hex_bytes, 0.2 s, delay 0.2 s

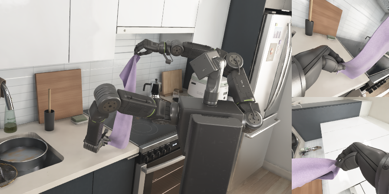R -15 278 1448, -74 58 33, -67 -60 -43, 0, tips 13 34 104, 17 46 106, 4 44 105, -11 39 102, -23 41 92. L -117 736 1359, 65 46 60, 66 3 -75, 0, tips 12 -33 105, 18 -42 105, 4 -40 106, -11 -38 102, -24 -40 91. Camera 1739, 4 33 94, 99 -11 0

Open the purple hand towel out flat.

71861D83D8977E77E5FFF80080080080080080080080080080080080080080080087273E7AB7BA74187CFFF800800800800800800800800800800800800800800800
